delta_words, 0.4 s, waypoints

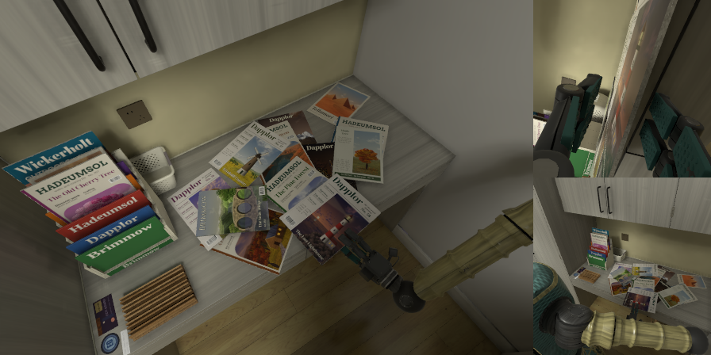R 193 899 345, -66 0 75, 0 100 0, 52. Base. Camera 909, -6 83 56, 100 7 0

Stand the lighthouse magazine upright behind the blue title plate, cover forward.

R right 104 down 1 away 82 ccw 3 B500500500
